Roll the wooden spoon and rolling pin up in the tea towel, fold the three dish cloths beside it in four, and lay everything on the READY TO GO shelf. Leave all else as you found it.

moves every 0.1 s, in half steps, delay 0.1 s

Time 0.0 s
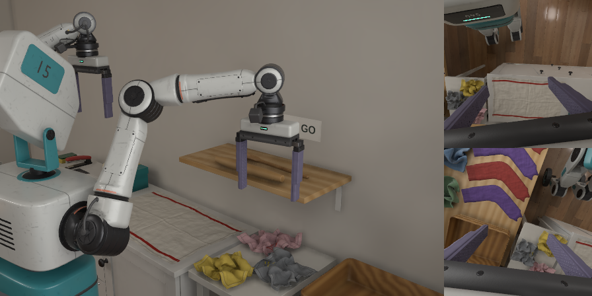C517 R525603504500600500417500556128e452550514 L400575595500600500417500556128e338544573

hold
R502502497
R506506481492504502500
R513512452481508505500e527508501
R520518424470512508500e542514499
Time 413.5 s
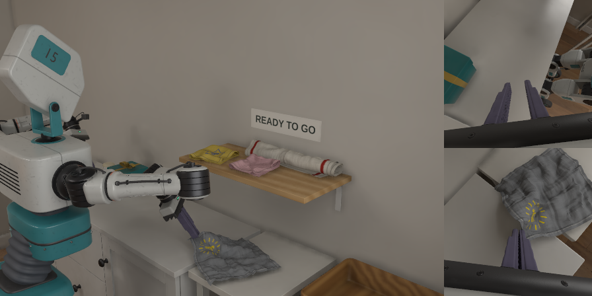C517 R474686612546588513481524405002e479609540 L357660714541585467479474406030e268616695

R450500555508506507500
R452500556507506508500
R452500556505508507500
R454500557506506506500e489498572
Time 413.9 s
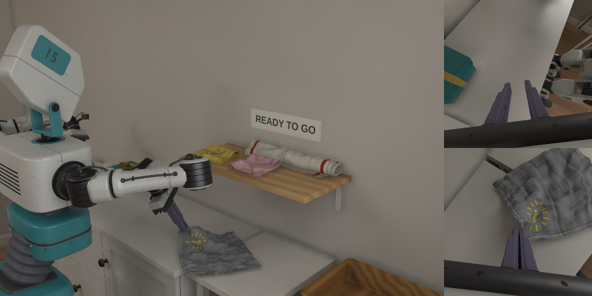C517 R463685624543589515475528407002e480609556 L357660714541585467479474406030e268616695

R454500557506506506500e486498568
R454500557505504507500e481500565
R456502558502502508500
R457500559502500508500
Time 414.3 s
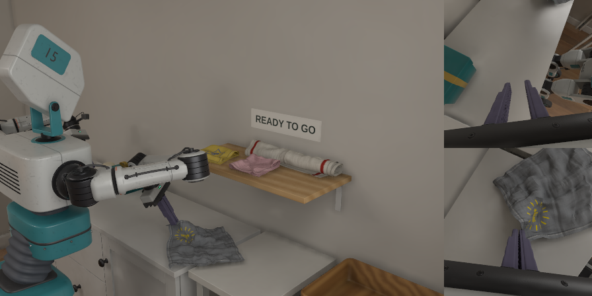C517 R453686636539590516470529409002e477608572 L357660714541585467479474406030e268616695

R457500559504500509500
R459504560502500508500
R461504561502502508500
R464502555502502508500
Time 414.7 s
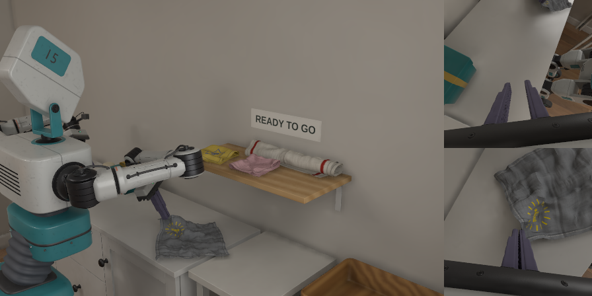C517 R444686650534593517467528410002e472610585 L357660714541585467479474406030e268617695

R470502549502500508500
R479502536
R485500526502500504500
R490500513
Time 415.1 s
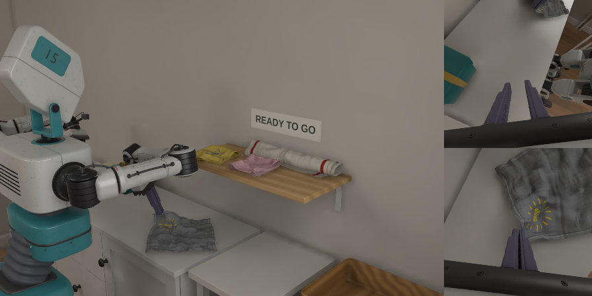C517 R437687660529594517465527410002e467612593 L357660714541585467479474406030e268617695

hold
R500500500
hold
hold
R491502511499498502500e490494513
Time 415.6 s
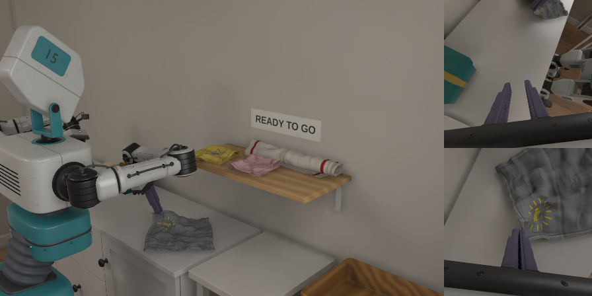C517 R436686662528594518465528411002e467613594 L357660714541585467479474406030e268617695

R481504526495496504500
R470508540494494506500
R462512550494492510500
R459514555494492510500
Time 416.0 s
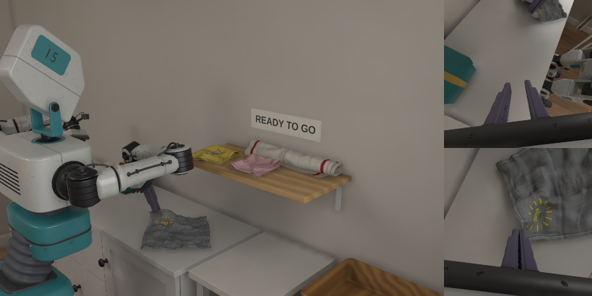C517 R432687667525595516466524409002e463613599 L357660714541585467479474406030e268616695

R459514555494490510500
R461516556493490512500
R464518555491490511500
R463522553491490511500
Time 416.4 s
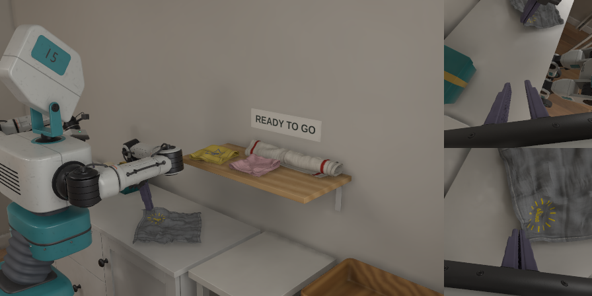C517 R424691679516598512471516406002e454617608 L357660714541585467479474406030e268616695

R466522552491490511500
R473518542492492509500
R482514531496496507500
R491508516
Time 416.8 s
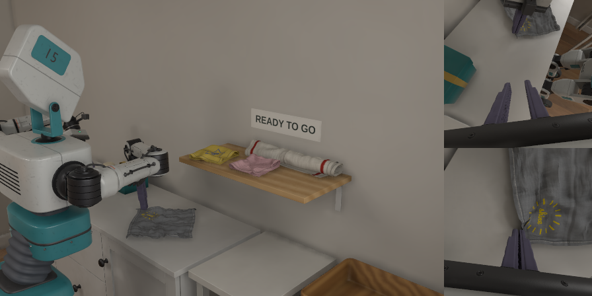C517 R417695690507600505477506403002e441621617 L357660714541585467479474406030e268616695

R497502505
hold
hold
hold
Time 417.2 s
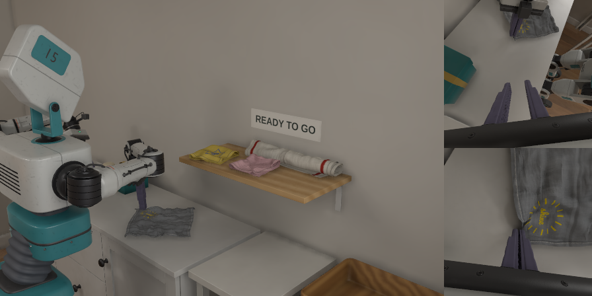C517 R415696692506600505477506403002e438622619 L357660714541585467479474406030e268616695

R502500501500500500532
hold
hold
hold
hold
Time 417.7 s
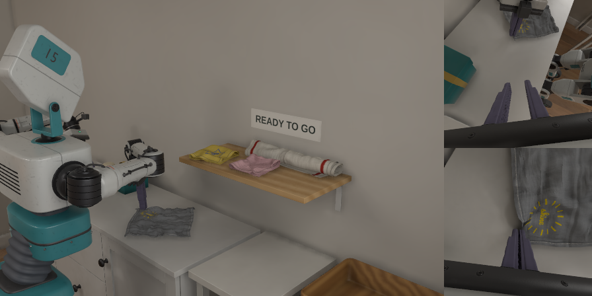C517 R416696692506600505477506403002e438622619 L357660714541585467479474406030e268616695

hold
hold
hold
R500482500 L502500501500500500504
R500464500 L506500501
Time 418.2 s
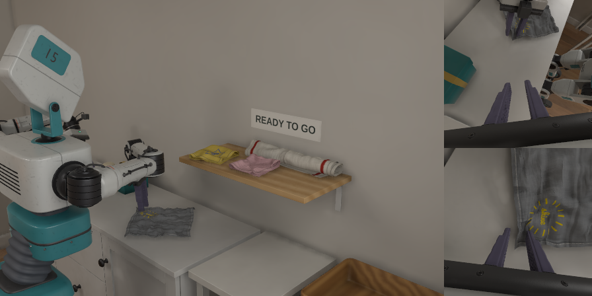C517 R416696692506600505477506403034e438622619 L357660714541585467479474406030e268616695

R502456501500496500500 L510500499500504500500
R502460501500492500500 L514500499502510501500
R499468497500482500500 L517502498504520500500
R500480491500474500500 L520504498507530500500
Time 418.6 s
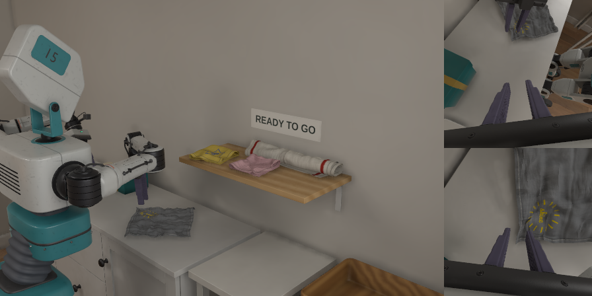C517 R416688692505600505480506402034e439618619 L359660714540585466475474407034e271617697

R502486485500470500500 L522504499509534500500
R500488479499470502500 L524506498509534500500
R499488474499470502500 L524510498509534500500
R501490470498470499500 L524512498510534499500
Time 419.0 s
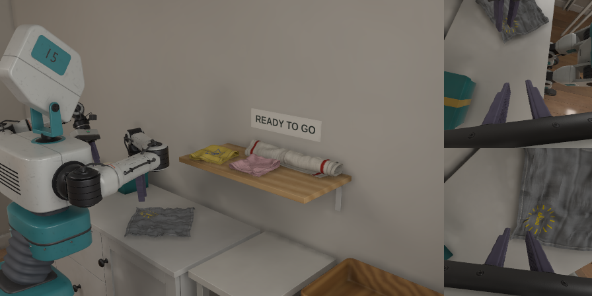C517 R416684689504600506501506400034e443616616 L364661714531587462454479414034e279619703

R501492466498470499500 L524510498510534499500
R500494463500470500500 L524510498509534500500
R501494462500470500500 L527514497509534500500
R501496462500470500500 L528514495509534500500
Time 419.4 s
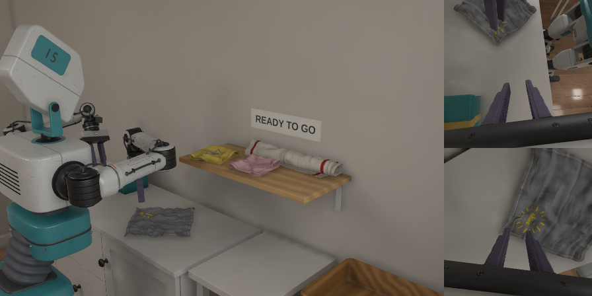C517 R416682682503600507524506403034e450615611 L369663713522590461433485428034e289621707

R501496462499470502500 L528514495509534500500
R502498460499470502500 L528514495511534501500
R499500461498470499500 L527514493511534501500
R498500462498470499500 L531514490510532499500
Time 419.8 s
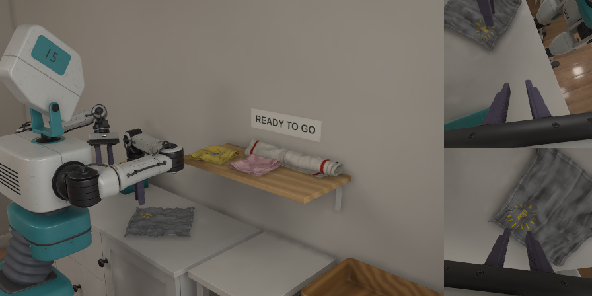C517 R416681673501600508546507411034e457614605 L375666712511592463416489447034e300622710

R500498463498468499500 L532514488508524498500
R502500464501466498500 L535514488507518500500
R502500464502464497500 L537514484508516498500
R500500463502464497500 L539516483508516498500e533500503
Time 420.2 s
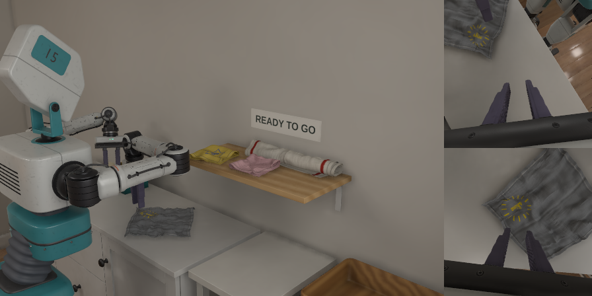C517 R416681665500600508566506425034e462614600 L383670710505595468407492464034e309623712

R498500462502466497500 L541518480508516498500e537496503
R499502461502466497500 L543518476508514498500e538502501
R500502459500466496500 L545518473508514498500
R500502459500464496500 L547518474508516498500
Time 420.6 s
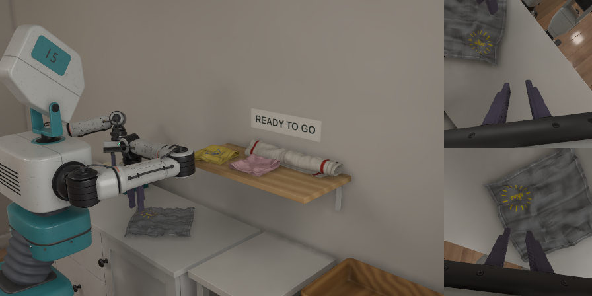C517 R416681657501599510584505446034e466614595 L391673705502596473403495475034e317623712

R499504458502464497500 L548520472508516498500
R499504458502466497500 L550520469508516498500
R500504456502466497500 L551522467508516498500
R500504456501466498500 L553520468508514498500
